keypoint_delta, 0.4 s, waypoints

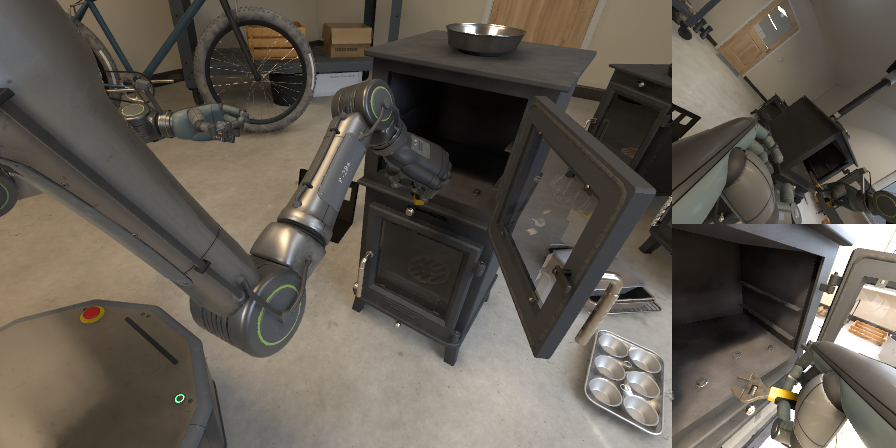R 174 376 639, 6 91 40, 99 0 -13, 4, tips 20 38 127, 22 68 130, 7 54 75, -12 51 66, -26 50 60. L -218 319 808, 81 0 -59, -59 -1 -81, 19, tips 20 -30 128, 20 -82 130, 7 -51 88, -12 -48 78, -26 -47 71. Camera 921, 2 59 81, 100 -3 0

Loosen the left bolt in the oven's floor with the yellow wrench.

R501524559509508480500507479t504521489i505478484m500499499r500500500l500500500 L500500500497499496502499503t500500500i500500500m500500500r500500499l500500499
